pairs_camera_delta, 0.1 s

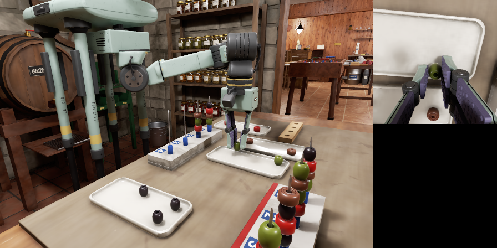R 141 47 636, 3 96 29, -84 -13 53, 18. Base. Camera 291, -3 -96 -29

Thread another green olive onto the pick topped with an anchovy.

position x=-3 y=-39 z=-10 grip=-3
